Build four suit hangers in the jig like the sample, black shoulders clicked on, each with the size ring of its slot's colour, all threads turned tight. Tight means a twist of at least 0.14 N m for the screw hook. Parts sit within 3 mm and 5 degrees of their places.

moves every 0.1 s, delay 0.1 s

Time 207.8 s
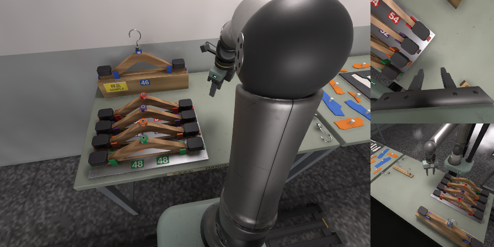C552 R535615376492599509560498580042e526522289

R561514491502507500500
R560514492502507500500
R562514492502508500500
R561515492502508500500
R561514492502507500500
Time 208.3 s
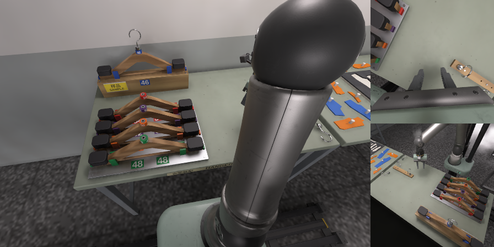C552 R569623372493599514571495571042e533524295

R561514492502507500500
R561515492504508501500
R560515491505509502500
R560514491507510502500e528513518
R560514492509511503500
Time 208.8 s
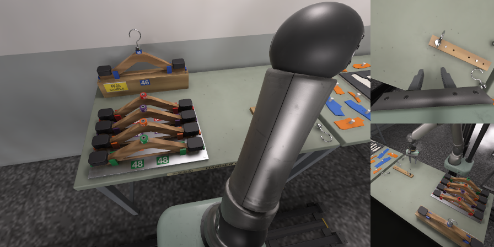C552 R603631367493597522581493559042e546531306

R560514490511512504500
R560515489512513506500
R558514490515514507500
R557514490517515508500
R554512490517514509500e548524496
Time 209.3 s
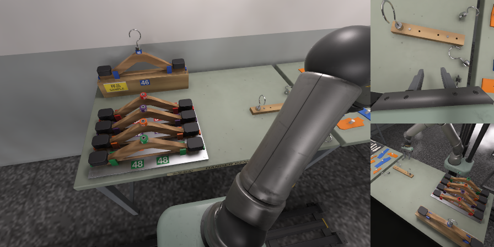C552 R635639362491589545593492535042e571541308

R546510492516512510500
R535507493513509508500
R523504494509506506500
R511502498505504503500
hold
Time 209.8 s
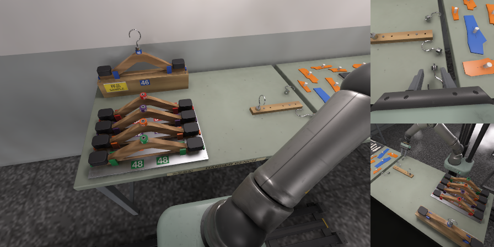C552 R655643358488574566599500517042e587550305

hold
hold
R499505507500499500500
R498511513500497500500
R497518513
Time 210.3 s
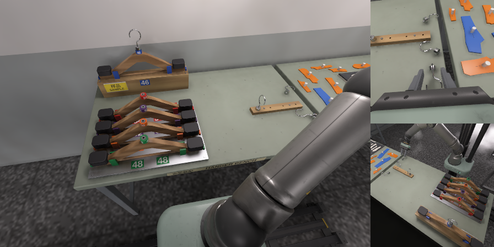C552 R655644360488573567598500518042e588552307

R498521510500498500500
R499520506
R500517502
R499510499
hold
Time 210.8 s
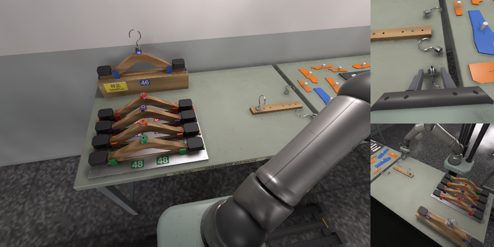C552 R654654363486574566598500520042e591557309

hold
R501499500500500500460
R500500500500500500460
R500500500500500500476
hold
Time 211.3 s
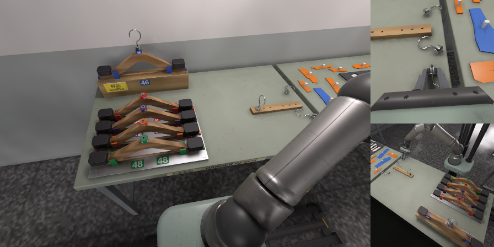C552 R654655363486574566598500520023e591557309

hold
hold
R499490500
R495480500499501501500
R485476501497502504500
R475477504495503508500
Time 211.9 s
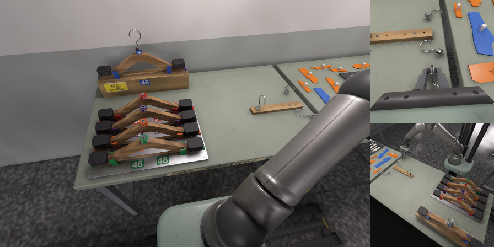C552 R651648363486574565598503518023e587552308

R461479505492504511500e471480505
R448479506489505514500e464477506
R441479506488506515500e461476503
R440479506487506514500
R438480507486506513500
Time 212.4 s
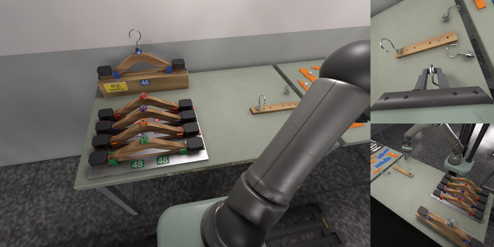C552 R624636366473581552596529505023e568540309

R437482506486506512500
R437484506487505511500
R437485506488504510500
R436487506488504508500
R436489506488503507500
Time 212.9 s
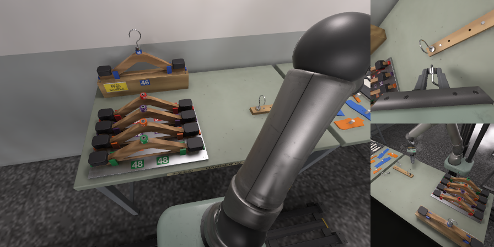C552 R589628370462585535588545486023e549530304

R435490507489503507500
R436491506489503506500
R436490506489503505500
R436490506489503505500
R436490506488502506500e480497496
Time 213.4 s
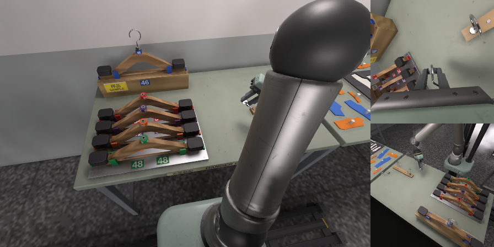C552 R554622373454587520582549471023e537525297

R437490506488502505500e481499499
R437491506488503504500e483500500
R437490505488503504500
R436490506488503504500
R436490506488503504500
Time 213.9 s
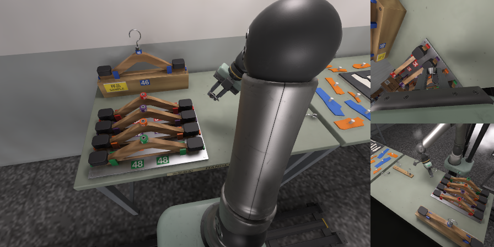C552 R519617376448586502576547456023e527525298

R437489506486503504500
R437489505484503504500
R436489505482503504500
R436489504480503503500
R436489504477503503500
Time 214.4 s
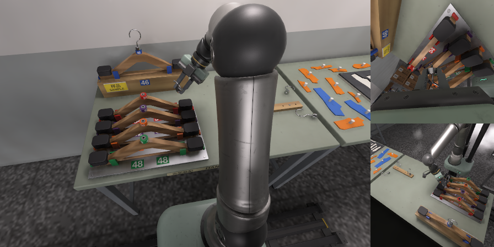C552 R484611379443579478571534438023e517531308

R438488503476503502500e474525531
R443488503475503502500
R449490502476502501500
R463492502481501500500
R475494501487500500500
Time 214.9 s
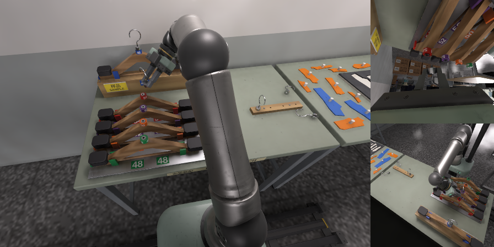C552 R455605380441563449568505427023e505546324

R488497500493500501500
R497500500
R500499500
hold
R500502500
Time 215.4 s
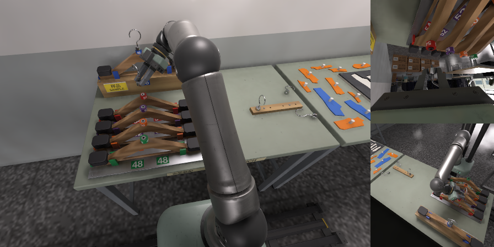C552 R452605380440559445568501427023e504549326

R500510500
R500519500500500502500
R500525500
R501525499
R500519500
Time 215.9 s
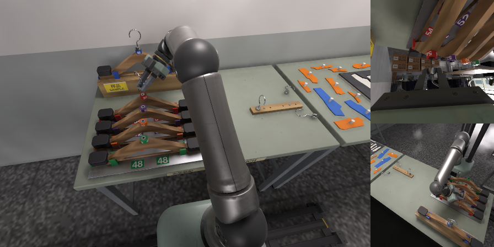C552 R452614380439558445568503427023e504551328

R500512500
R500509500
hold
hold
R500501500
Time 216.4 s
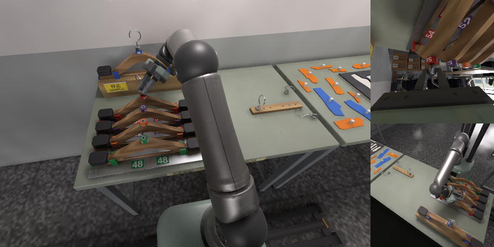C552 R451616380438556445568503427023e504552329

R500493500
R500482500
R500475500
R500477500
R500482500
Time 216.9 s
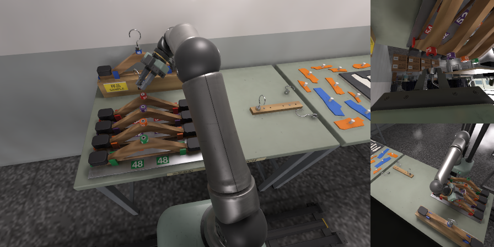C552 R452607380440558445568503427023e505549327

R500490500
hold
hold
hold
R500510500
R500520500499501500500e495505503
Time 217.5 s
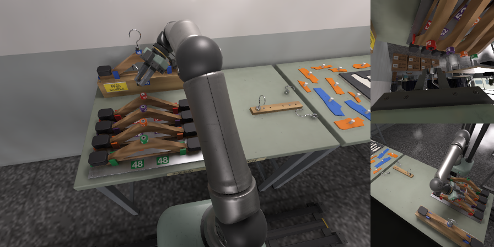C552 R452605380439558445568503427023e505549327

R500524500
R500524500
R501519500
R501513500
R500507500500500500500
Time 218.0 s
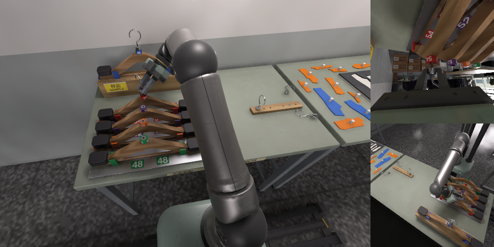C552 R452616380439557445568502426023e503552329

hold
R500507500
hold
R500506500
R500500500
R500491500
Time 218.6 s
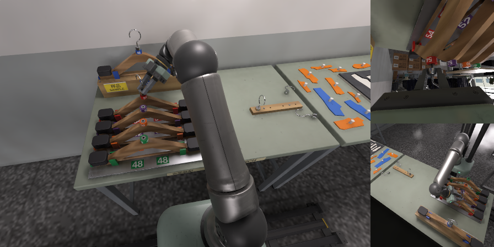C552 R452616380438556445568502426023e504552329

R500480500
R500475499
R500478500
R500482500
R500490500
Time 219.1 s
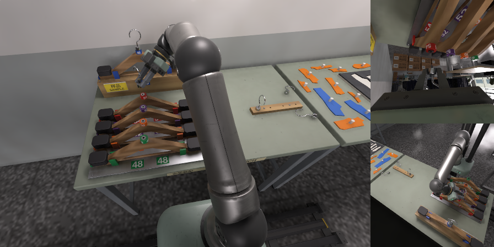C552 R452605380439557445568502426023e505549326

hold
hold
R500510501
R500520502
R500526502
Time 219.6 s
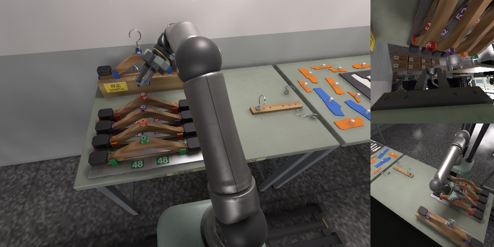C552 R452608380439557445568502426023e505550327

R500525501
R500519500
R500513500
R500507500
hold
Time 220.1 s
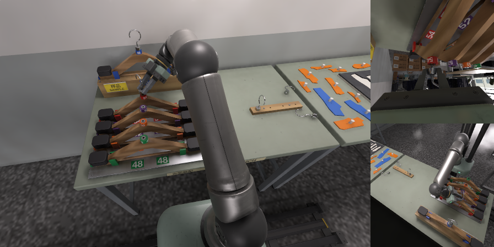C552 R451616381438556445568503426023e504552330

R500507500499500498500
hold
hold
R500499500
R500491500e497496495
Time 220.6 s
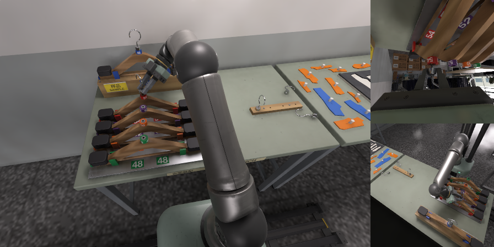C552 R452616381439556444568501426023e504553330

R500480499501500499500e498493493
R500475499
R500477500
R500482501
R500490500
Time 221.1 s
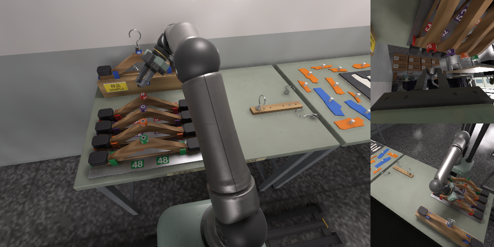C552 R452605381439557445568501426023e504549327

hold
hold
hold
R500510498499500500500
R501520496498500501500
R501525497
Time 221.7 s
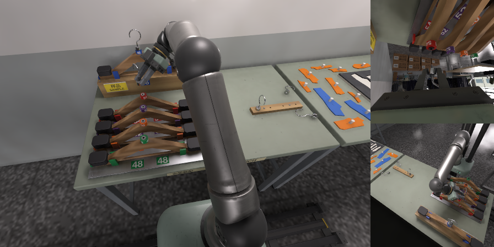C552 R452607380439557444568501426023e504550327

R501524499
R500519500
R500513501
R500507501
hold
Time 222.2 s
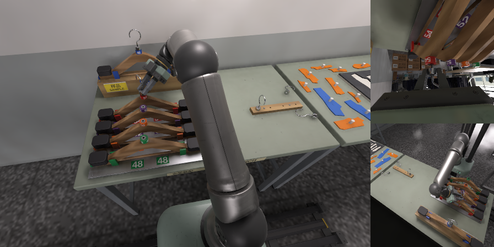C552 R452616380438555444568501427023e504552330

hold
R500498500
R500490500
R500479500
R500475500
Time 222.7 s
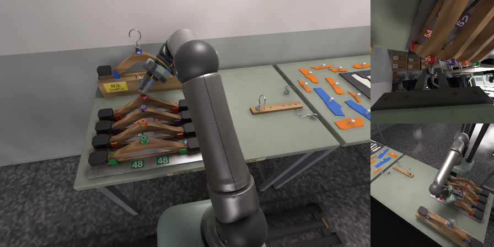C552 R452613380439556444568500426023e504551328

R500477500
R500482500
R500490500
hold
hold
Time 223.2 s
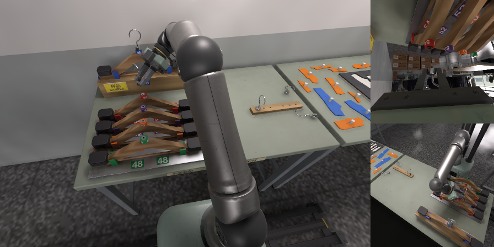C552 R452604380439556444568500426023e505549326

hold
R499510501
R498521502500499499500
R498526502e492510506
R499525500
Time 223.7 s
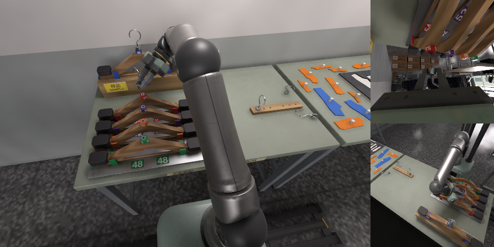C552 R451611380440556443568500427023e504551328

R500520499
R501514500
hold
R500506501
hold
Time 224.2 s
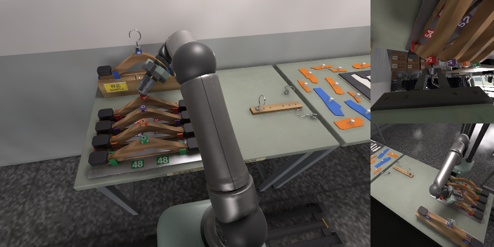C552 R451616380439555443568501427023e503553330

R500506500501500499500
hold
hold
R500499501
R500490501
R500479500
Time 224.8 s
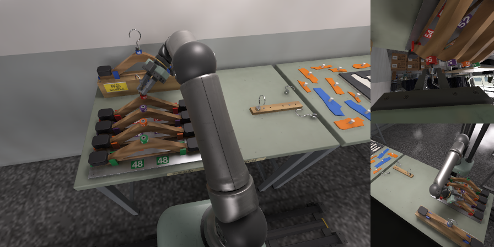C552 R452615380439556443568500427023e503552329

R500474499
R500478500
R500482500
R500490500
hold
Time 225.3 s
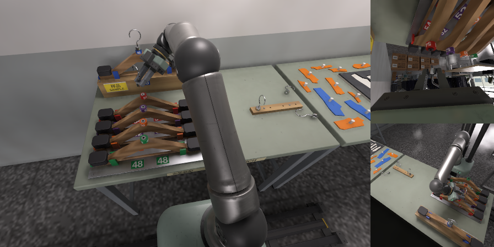C552 R451604380440556444568501427023e505549327

hold
R500500500
R501502500
R502510500
R503520500499501500500
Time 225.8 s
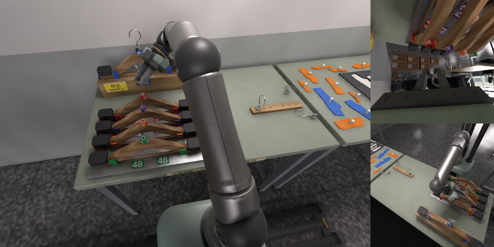C552 R452605380440556444568501427023e505550327

R503525501
R502525501
R500519500
R500513499
R500507500
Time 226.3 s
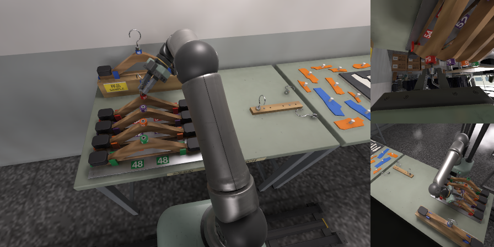C552 R452616380439555444568500427024e504552330

hold
hold
hold
R500499500
R500490500
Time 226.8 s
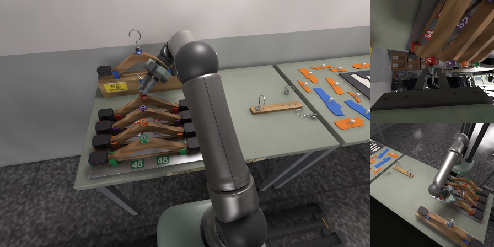C552 R453616380439555443568500427024e504553330

R500480500
R500475499
R500477500
R500481500
R500490500e497498497
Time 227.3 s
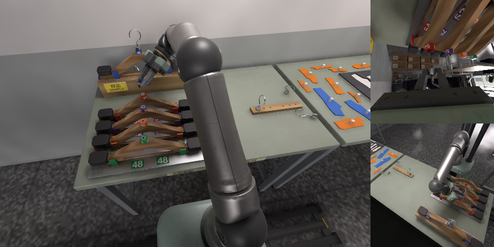C552 R452605380439556444568500427024e506549327

R500497500e497500498
hold
hold
R497510501501500500500
R495521502501501501500
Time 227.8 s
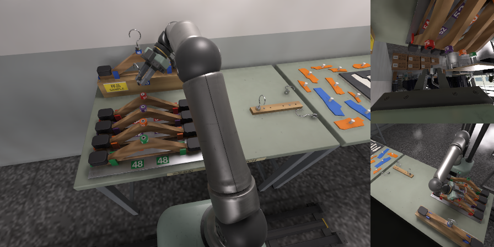C552 R452605380439556444568501426024e504550327

R496526502
R499524501501500500500
R500519500
R500514500
R501507500
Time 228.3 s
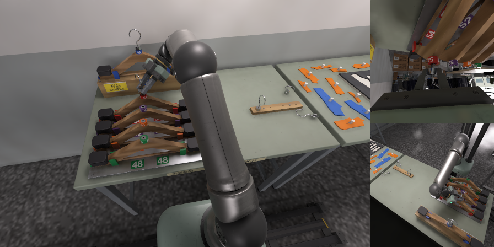C552 R451616381438556445568502426024e503553330

hold
hold
R500499500
R500491500
R500480500
R501474500
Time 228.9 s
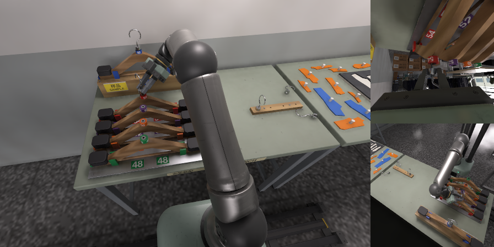C552 R451613381439556445567501426024e504551328

R500477500
R500482500
R500490500
hold
hold
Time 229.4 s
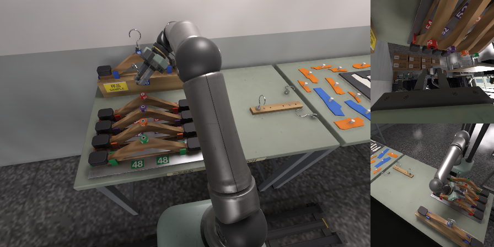C552 R451604381439557445567502426024e505549327

hold
R503510498499499500500
R505520496498499500500
R504525498498499500500
R502524499
